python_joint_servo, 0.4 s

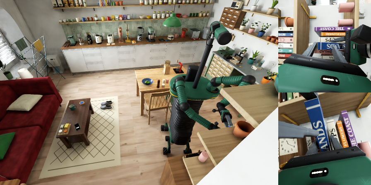R joints 4 106 72 67 -52 -76 128, 718 109 1342, 83 17 53, 20 -98 0, 47. L joints 36 49 50 132 -9 -78 43, 623 97 1386, 98 -18 7, 11 22 -97, 65. Torso joints 923. Base. Camera 1240 -591 2263, -75 -4 -66, -5 100 -1
right.servo_j([0.077, 1.849, 1.260, 1.177, -0.916, -1.322, 2.237])
right.gripper.move(0.047)
left.servo_j([0.623, 0.861, 0.881, 2.311, -0.157, -1.361, 0.743])
left.gripper.move(0.065)
torso.move(0.923)
base.move(0.000, 0.000, 0.000)

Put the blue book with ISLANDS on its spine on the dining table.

right.servo_j([0.067, 1.852, 1.260, 1.155, -0.917, -1.316, 2.249])
left.servo_j([0.622, 0.860, 0.880, 2.305, -0.148, -1.345, 0.742])
left.gripper.move(0.064)
